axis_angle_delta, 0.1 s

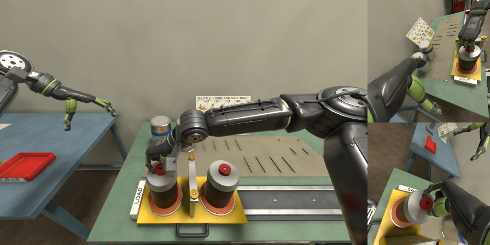R 373 81 252, 2 0 -100, 33 94 0, 11, tips -3 29 125, 34 64 126, 6 45 68, -10 41 61, -22 40 55. L 480 333 370, -19 -15 -97, -64 77 1, 96, tips 15 24 116, 21 -118 116, 4 -119 118, -13 -119 114, -28 -116 94. Base. Head 0 34. Camera 112 2 621, 82 0 -57, 0 -100 0

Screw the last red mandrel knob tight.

right position: 0.0 0.0 0.0; gripper: 0.0; thumb: 1.4 0.9 -0.1; index: -0.9 -1.2 -0.4; middle: 0.0 0.0 0.0; ring: 0.0 0.0 0.0; little: 0.1 0.0 0.1
left position: 0.0 0.0 0.0; thumb: 0.0 -0.1 0.0; middle: 0.0 -0.1 -0.1; ring: 0.0 0.0 0.0; little: 0.0 0.0 0.0
base: 0.0 0.0 0.0
head: 0.1 0.0
